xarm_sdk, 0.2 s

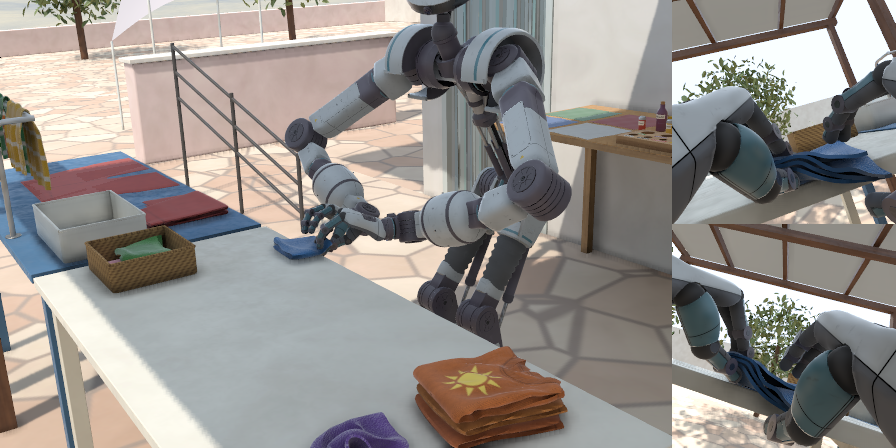R 572 -29 14, 81 39 -43, 47 0 88, 63, tips 21 16 153, 29 100 155, 6 100 155. L 602 53 32, 73 -40 -56, -60 2 -80, 5, tips 23 -40 154, 31 -65 156, 8 -65 155. Base. Camera 1637 1887 747, -48 -82 -30, -85 52 -5
right.set_servo_cartesian([571.9, -29.3, 14.5, 116.1, -10.6, 110.5])
right.set_gripper_position(453)
right.move_thumb(20.9, 16.3, 152.9)
right.move_index(29.4, 99.9, 154.7)
right.move_middle(6.0, 100.4, 154.7)
left.set_servo_cartesian([601.7, 53.3, 32.1, -124.9, -13.4, -109.8])
left.set_gripper_position(35)
left.move_thumb(22.9, -39.6, 154.2)
left.move_index(30.8, -65.2, 155.7)
left.move_middle(7.5, -64.7, 155.2)
base.move(0.0, 0.0, 0.0)

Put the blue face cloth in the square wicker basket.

right.set_servo_cartesian([589.9, -28.6, 16.5, 116.2, -10.6, 110.6])
right.set_gripper_position(454)
right.move_thumb(21.0, 16.1, 152.9)
right.move_index(29.4, 100.0, 154.7)
left.set_servo_cartesian([601.6, 53.1, 32.0, -124.9, -13.4, -109.8])
left.set_gripper_position(0)
left.move_thumb(26.1, -80.7, 136.4)
left.move_index(28.3, -38.1, 142.6)
left.move_middle(7.2, -50.5, 147.7)
